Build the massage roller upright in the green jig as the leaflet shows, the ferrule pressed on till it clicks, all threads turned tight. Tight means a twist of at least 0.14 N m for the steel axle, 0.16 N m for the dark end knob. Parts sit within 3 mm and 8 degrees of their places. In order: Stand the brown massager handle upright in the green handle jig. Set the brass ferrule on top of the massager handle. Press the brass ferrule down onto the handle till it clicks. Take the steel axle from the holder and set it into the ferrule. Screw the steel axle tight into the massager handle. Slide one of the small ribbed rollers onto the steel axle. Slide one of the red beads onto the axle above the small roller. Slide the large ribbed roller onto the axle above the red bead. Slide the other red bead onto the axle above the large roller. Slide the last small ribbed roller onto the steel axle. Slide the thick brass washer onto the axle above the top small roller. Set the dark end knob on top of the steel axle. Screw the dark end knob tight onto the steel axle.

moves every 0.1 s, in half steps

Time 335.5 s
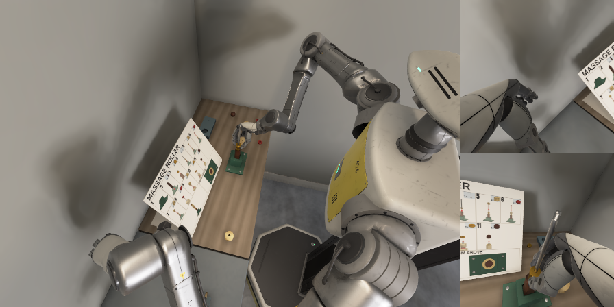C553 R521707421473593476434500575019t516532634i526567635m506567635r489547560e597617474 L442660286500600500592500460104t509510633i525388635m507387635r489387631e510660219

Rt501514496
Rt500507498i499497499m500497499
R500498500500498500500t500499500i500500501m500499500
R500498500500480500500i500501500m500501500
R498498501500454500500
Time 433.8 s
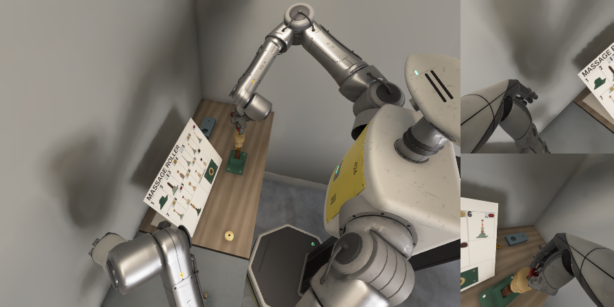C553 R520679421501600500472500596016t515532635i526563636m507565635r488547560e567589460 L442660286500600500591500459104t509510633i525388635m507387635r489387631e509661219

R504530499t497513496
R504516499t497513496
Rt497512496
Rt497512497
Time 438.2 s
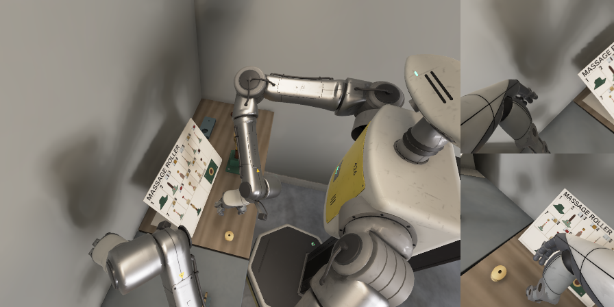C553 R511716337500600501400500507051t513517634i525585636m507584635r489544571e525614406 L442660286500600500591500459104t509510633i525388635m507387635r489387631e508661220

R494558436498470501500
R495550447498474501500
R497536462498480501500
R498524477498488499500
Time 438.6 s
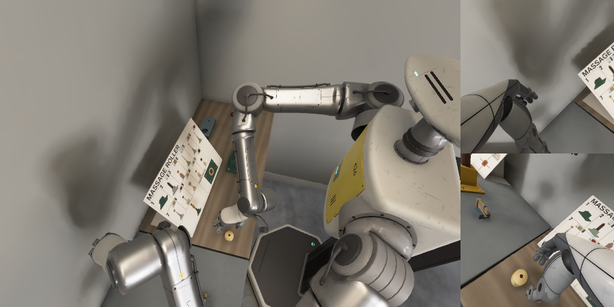C553 R510725326500600500400500490051t513517634i525585636m507584635r489544571e524621397 L442660286500600500591500459104t509510633i525388635m507387635r489387631e508661220

R499510489500494500500
hold
R502500501
hold
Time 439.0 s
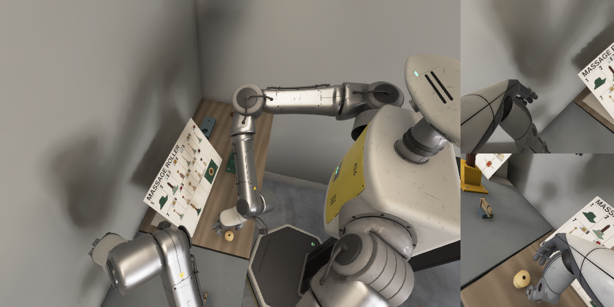C553 R510726325500600501401500489051t513517634i525585636m507584635r489544571e524622396 L442660286500600500591500459104t509510633i525388635m507387635r489387631e508661220

hold
hold
R505516497
R506536493
R506546493498500501500
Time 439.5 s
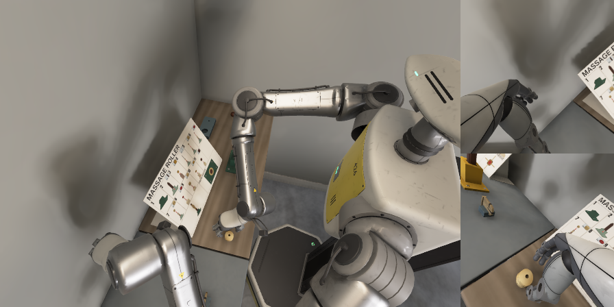C553 R510730325500600500401500489051t513517634i525585636m507584635r489544571e524625395 L442660286500600500591500459104t509510633i525388635m507387635r489387631e508661220

R505544497
R504538501
R502526501
R501514502
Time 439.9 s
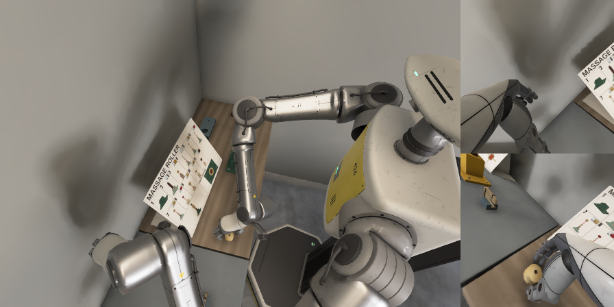C553 R510738324500600500401500489051t513517634i525585636m507584635r489544571e526632393 L442660286500600500591500459104t509510633i525388635m507387635r489387631e508661220

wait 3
R502498501
hold
hold
Rt501503500i500496500m500497500
Rt501505500i500495500m500495500
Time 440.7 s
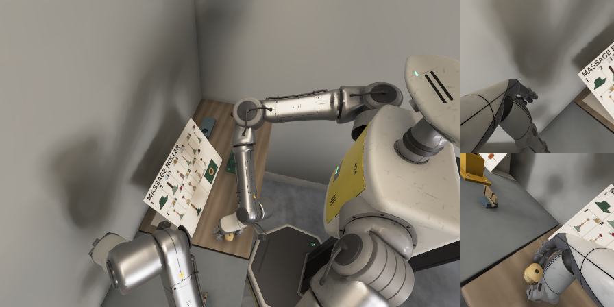C553 R510739324500600499401500489050t513517634i525584636m507584635r489544571e526633393 L442660286500600500591500459104t509510633i525388635m507387635r489387631e508661220

Ri500495500m500495500
Rt501504500i500494500m500495500
Rt500503500i500494500m500495500
Rt500503500i500494500m500495500
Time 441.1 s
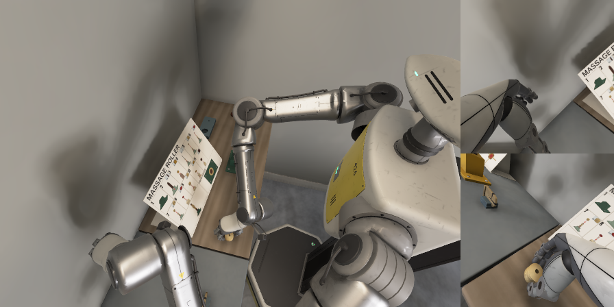C553 R510739324500600499401500489036t514523634i525575636m507576635r489544571e526633393 L442660286500600500591500459104t509510633i525388635m507387635r489387631e508661220

Rt500503500i500494500m500495500
Rt501503500i500494500m500495500
Rt501504500i500494500m500495500
Rt500499500i500499499m500495500
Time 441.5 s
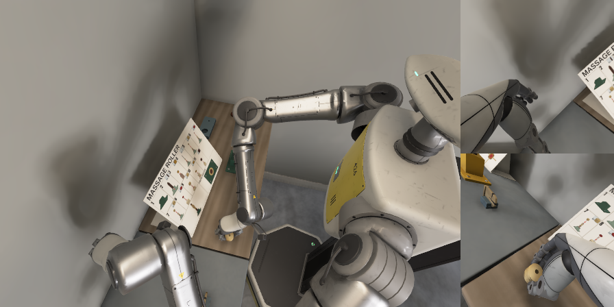C553 R510739324500600499401500489030t514525634i526570636m507571635r489544571e526633393 L442660286500600500591500459104t509510633i525388635m507387635r489387631e508661220

Ri500500499m500498500
Rt501506499i500495499m500499499
Rt501512498i499493499m500498499r500500497
Rt501511498m500498499
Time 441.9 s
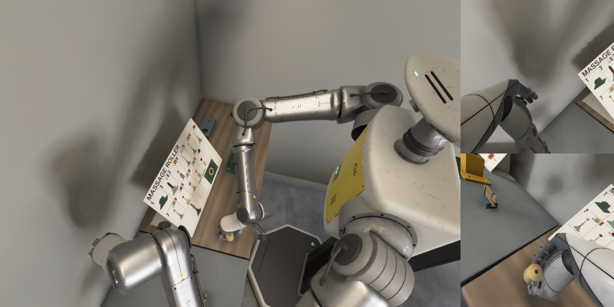C553 R510739324500600499401500489028t514525634i526569636m507569635r489544569e526633393 L442660286500600500591500459104t509510633i525388635m507387635r489387631e508661220

R504488501t501509499r500500497
R504470501t501509499r500500497
R504454509500502500500t501509499r500500497
R504446524500508500500t501509498r500500497
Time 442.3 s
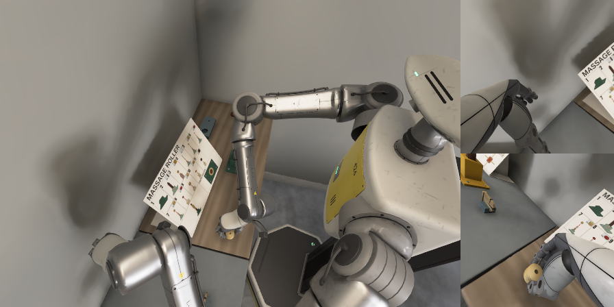C553 R510732325500600499400500490028t514525634i526569636m507569635r489544565e525629395 L442660286500600500591500459104t509510633i525388635m507387635r489387631e508661220

R506438541500514500500
R509432560500518500500t501511498i499493498m500497499r500501497
R509426575500522500500t501512498i499492498m500496499
R512426580502524499500t501512498r500501498
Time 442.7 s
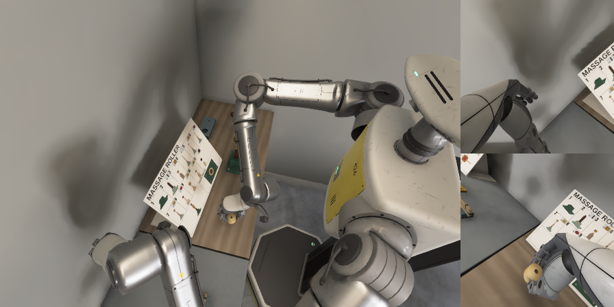C553 R511720336499600499400499502028t514525634i526569636m507569635r489545562e525618405 L442660286500600500591500459104t509510633i525388635m507387635r489387631e508661220

R512424582502526499500t501512498r500501498
R510424579500526500500t501512497m500496498
R510424581500526500500t501512497r500502499
R512424580502526499500t501512497
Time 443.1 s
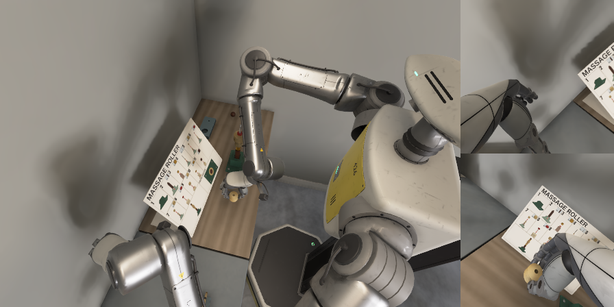C553 R513702355499600499403499522028t514526634i526569636m507569635r489547560e530605419 L442660286500600500591500459104t509510633i525388635m507387635r489387631e508661220

R512424580502526499500t501512498
R510426579501526498500t501512498
R510424581501524498500
R512424582501524498500
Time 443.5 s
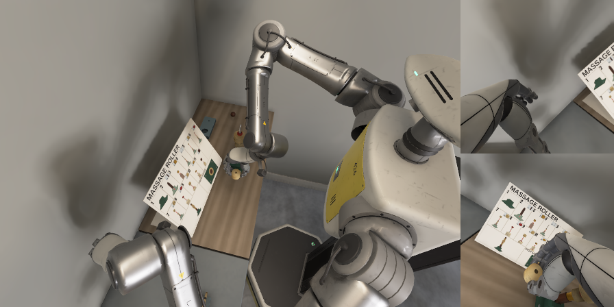C553 R515686372500600499408500540028t514525634i526569636m507569635r489547560e539591432 L442660286500600500591500459104t509510633i525388635m507387635r489387631e508661220

R512424582500526500500
R510424579502526501500
R512424582502526499500
R512426582501526498500
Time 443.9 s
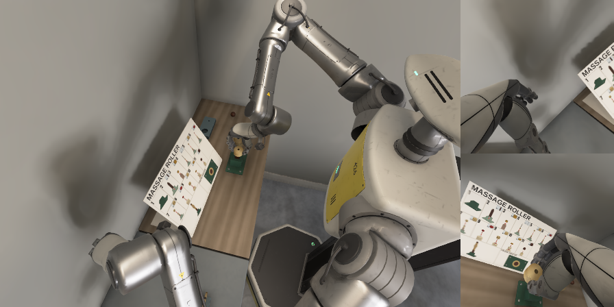C553 R517671388499600500417500556028t514525634i526569636m507569635r489547560e553578445 L442660286500600500591500459104t509510633i525388635m507387635r489387631e509661219

R517438587501526498500
R522458597500526500500
R529480603500526500500
R533498604501526498500e582498548
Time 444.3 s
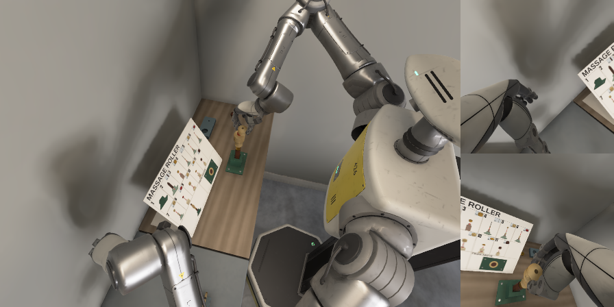C553 R522663408499600499429500570028t514525634i526569636m507569635r489547560e573572457 L442660286500600500591500459104t509510633i525388635m507387635r489387631e509661219

R532508593502524499500
R528508582502520501500
R523506564502516501500
R517502544502512501500
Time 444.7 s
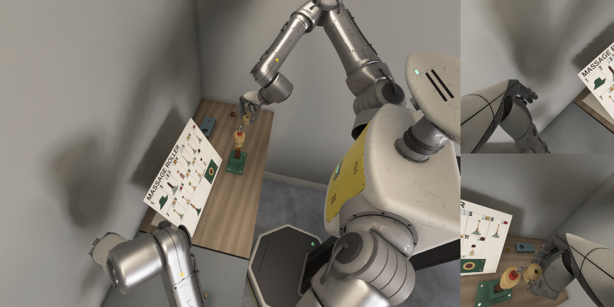C553 R527665424499600499439500579028t514525634i526569636m507569635r489547560e587573465 L442660286500600500591500459104t509510633i525388635m507387635r489387631e509661219

R510502525
R506500510500502500500
hold
R502498499t501512497i499491497m499497499
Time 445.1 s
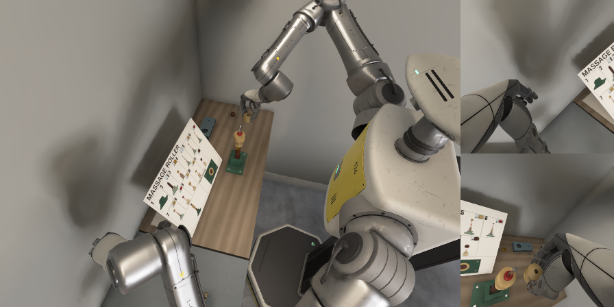C553 R528665426499600499441500580028t514525634i526569636m507569635r489547560e590573466 L442660286500600500591500459104t509510633i525388635m507387635r489387631e509661219

hold
hold
hold
hold
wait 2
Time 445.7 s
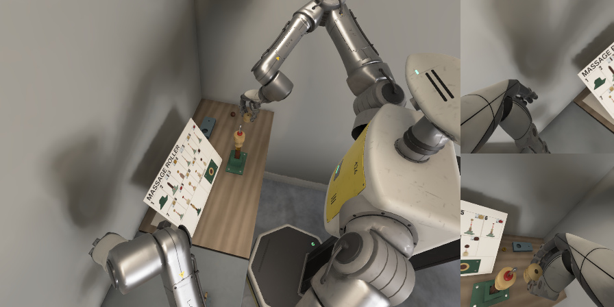C553 R528665426499600500440500580027t514525634i526569636m506569635r489547560e590573466 L442660286500600500591500459104t509510633i525388635m507387635r489387631e509661219

R495500495
R488500489
R479500484502500501500
R476502481501500502500
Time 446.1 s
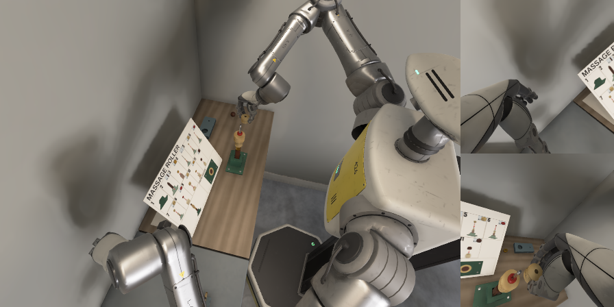C553 R525666424499600500440500580027t514525634i526569636m506569635r489547560e586573465 L442660286500600500591500459104t509510633i525388635m507387635r489387631e509661219

R476504481
R483504485
R492502492501500502500
R499504496
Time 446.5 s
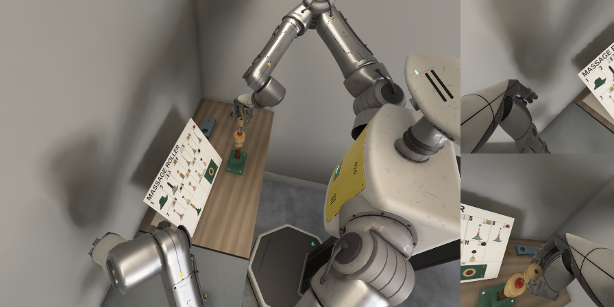C553 R521667421498600501440498580027t514525634i526569636m506569635r489547560e580574463 L442660286500600500591500459104t509510633i525388635m507387635r489387631e509661219

R502506499
R502508501
R502512501
R502514501
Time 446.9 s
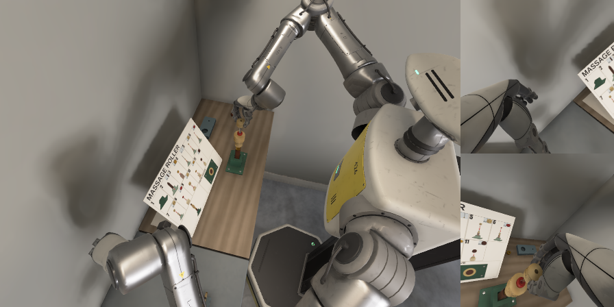C553 R521669421498600501440498580027t514525634i526569636m506569635r489547560e579576462 L442660286500600500591500459104t509510633i525388635m507387635r489387631e509661219

R504510501e494502498
hold
Rt501512498m501498500
hold
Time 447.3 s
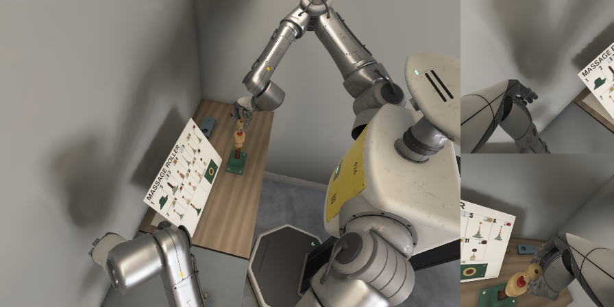C553 R521670421498600501440498580028t514525634i527569636m507569635r489547560e578576462 L442660286500600500591500459104t509510633i525388635m507387635r489387631e509661219

R502500501
R502514501
R502528501
R502538501
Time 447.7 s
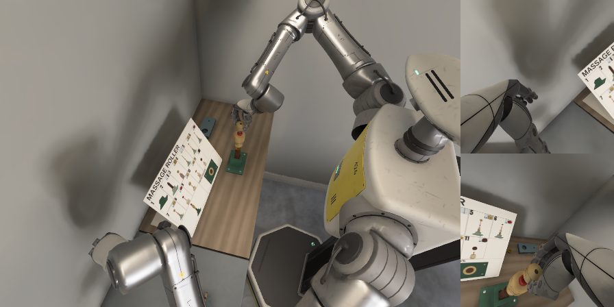C553 R521673421498600501440498580028t514525634i527569636m507569636r489547560e577578462 L442660286500600500591500459104t509510633i525388635m507387635r489387631e509661219

R502538501
R504530499
R504520499
hold
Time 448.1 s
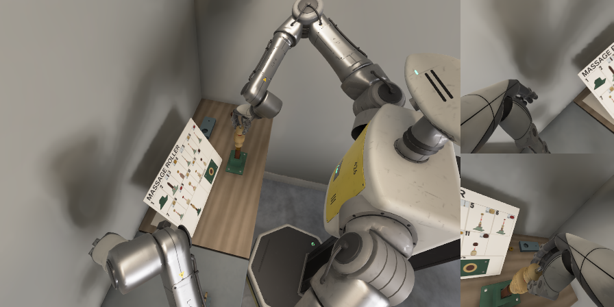C553 R521680421498600501440498580028t514525634i527569636m507569636r489547560e574582462 L442660286500600500591500459104t509510633i525388635m507387635r489387631e509661219

hold
R502500501
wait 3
Rt501506499i499495499m500499500
Rt500501500i500499500m500499500
Rt500499500i500501500m500501500
hold
Rt500499500i500501500m500502500
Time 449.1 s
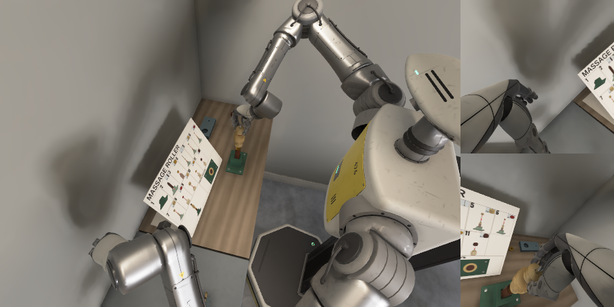C553 R520680421498600501440498580030t514524634i527570636m507570636r489547560e574583462 L442660286500600500591500459104t509510633i525388635m507387635r489387631e509661219

Ri500501500m500502500
Rt499495500i500505500m500505500
Rt499493500i499511500m500510500r500498505
Rt499493500i499511500m500511500
Rt500497500r500499506
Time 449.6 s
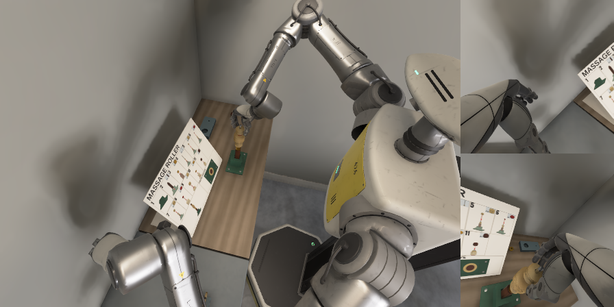C553 R520680421498600501440498580047t513517634i526581636m507580636r489545564e574583462 L442660286500600500591500459104t509510633i525388635m507387635r489387631e509661219

Rt500501500r500499506
hold
R504488501498500499500r500499503
R504466501r500499502
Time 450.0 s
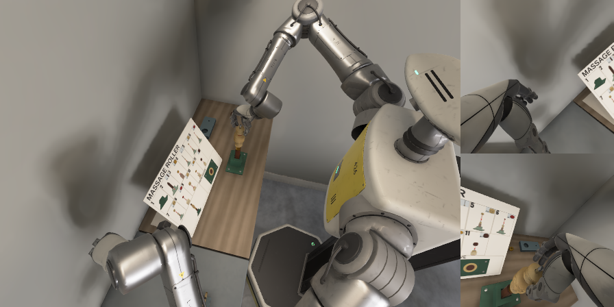C553 R521680421498600501440499580050t513518634i526583636m507584636r489544570e574582462 L442660286500600500591500459104t509510633i525388635m507387635r489387631e509661219

R502448501498500499500
R502440499
R502444499
R502458501e517472498
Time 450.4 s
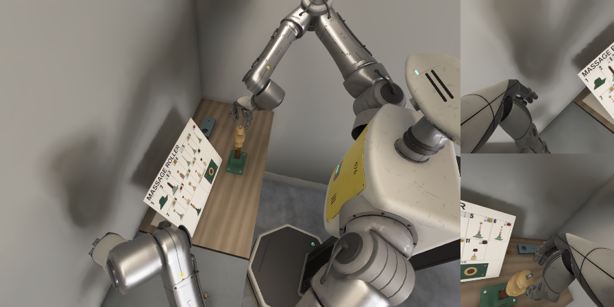C553 R521670421498600500440499580049t513518634i526583636m507584636r489543571e580575463 L442660286500600500591500459104t509510633i525388635m507387635r489387631e509661219

R501474502
hold
hold
hold
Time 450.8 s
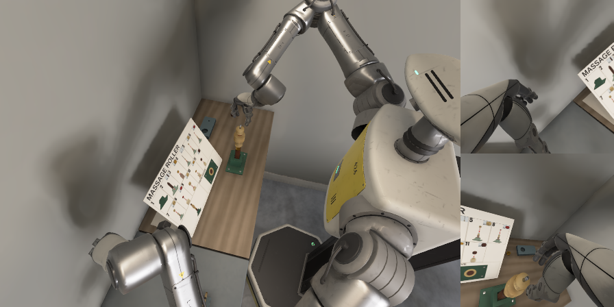C553 R520665421498600500440499580049t513518634i526583636m507584636r489543571e581573462 L442660286500600500591500459104t509510633i525388635m507387635r489387631e509661219

Ri500501500m499499499
R504498499t499494501i498509501m499489495
Rt497484501i494519501m498472478
Rt496477499i494524499m500467457
Rt497479498i493518497m501480459
